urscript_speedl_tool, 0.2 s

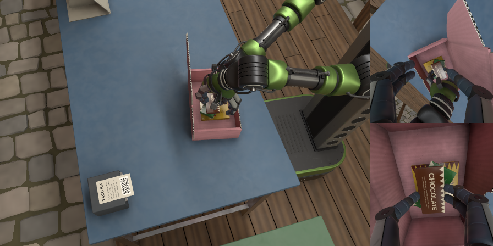R 105 1042 585, 0 100 0, 100 0 7, 45, tips 0 -31 145, 12 31 146, -12 31 146. L 107 878 480, 0 100 1, -90 0 44, 64, tips 0 41 145, 12 -40 146, -12 -40 146. Base. Camera 1105, 0 90 43, 100 0 0

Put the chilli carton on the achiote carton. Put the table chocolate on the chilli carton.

speedl(in_tool([0.002, -0.004, 0.006, 0.00, 0.00, 0.00]), a=5) # right
rq_move(161) # right
set_thumb([0.000, -0.047, 0.006]) # right
set_index([0.000, 0.040, 0.005]) # right
set_middle([0.000, 0.038, 0.005]) # right
speedl(in_tool([0.000, 0.000, 0.000, 0.00, 0.00, 0.00]), a=5) # left
rq_move(164) # left
set_thumb([0.000, -0.012, 0.000]) # left
set_index([0.000, 0.008, 0.000]) # left
set_middle([0.000, 0.008, 0.000]) # left
set_base([0.000, 0.000, 0.00])
